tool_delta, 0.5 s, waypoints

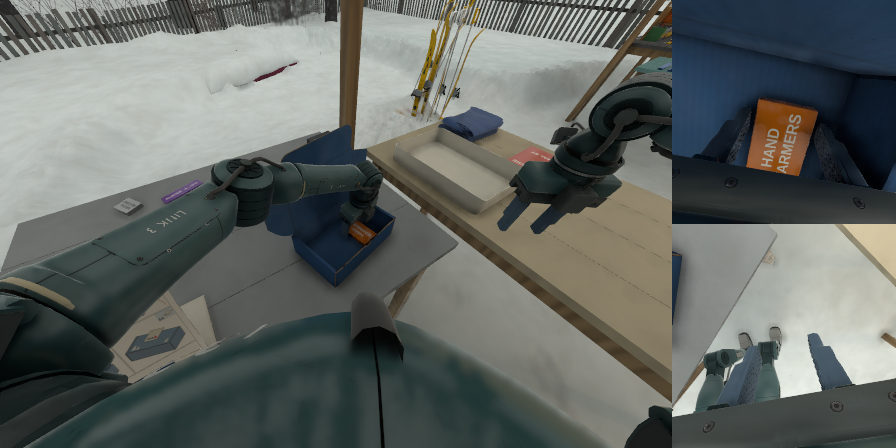R 345 315 273, 0 100 1, 99 0 -12, 50. L 56 539 462, -9 99 10, 71 -1 71, 67. Base. Head 7 49. Camera 559, 0 75 66, 100 0 0

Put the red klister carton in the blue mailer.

L503500441500500500500 B500500500 E500500
